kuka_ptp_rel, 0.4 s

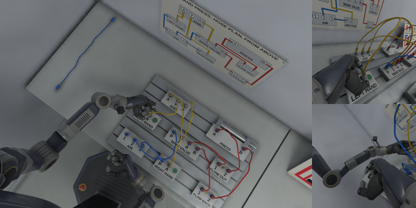R joints 25 -33 -3 84 93 -97 -52, 191 5 149, -29 96 -3, 91 28 29, 13, tips 17 27 106, 18 67 108, 6 43 74, -10 40 66, -21 39 60. L joints 0 11 -19 70 59 -50 -13, 449 -69 64, -27 -70 -67, -93 36 0, 2, tips 19 -34 107, 18 -58 109, 6 -45 63, -10 -43 56, -22 -42 51. Torso joints 719. Base. Camera 286 -169 1237, 18 8 -98, 42 -91 0

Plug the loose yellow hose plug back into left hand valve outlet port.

R: GRIP(13.4)
L: PTP_REL {A1 0.04, A2 -0.13, A3 0.02, A4 0.04, A5 0.04, A6 0.01, A7 -0.15}
L: GRIP(10.9)
L: SET_thumb({thumb_x -0.5, thumb_y 4.9, thumb_z 0.6})
L: SET_index({index_x -1.2, index_y -7.8, index_z -0.8})
L: SET_middle({middle_x 0.0, middle_y 0.5, middle_z 4.3})
L: SET_ring({ring_x 0.1, ring_y 1.6, ring_z 3.1})
L: SET_little({little_x -0.6, little_y 1.1, little_z 1.7})
